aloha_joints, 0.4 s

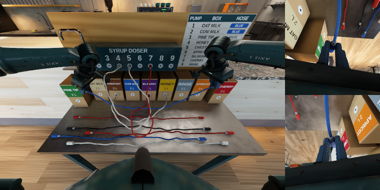R joints 117 50 -115 98 -101 98 -65, 504 -362 1025, 15 -48 -86, 95 32 -2, 14. L joints 110 43 -109 101 -100 102 -50, 493 297 1002, 13 48 -87, -97 24 -1, 14. Torso joints 368. Base. Head 0 41. Camera 114 0 1303, 75 0 -66, 0 -100 0
[1.913, 0.754, -1.899, 1.762, -1.748, 1.776, -0.877, 0.13, 2.041, 0.872, -2.011, 1.717, -1.757, 1.703, -1.141, 0.13, 0.368, 0.000, 0.000, 0.000, 0.001, 0.722]

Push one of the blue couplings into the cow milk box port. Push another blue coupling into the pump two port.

[2.108, 0.762, -1.903, 1.775, -1.654, 1.786, -1.114, 0.00, 2.112, 0.751, -1.908, 1.776, -1.670, 1.749, -1.220, 0.00, 0.368, 0.000, 0.000, 0.000, 0.002, 0.721]
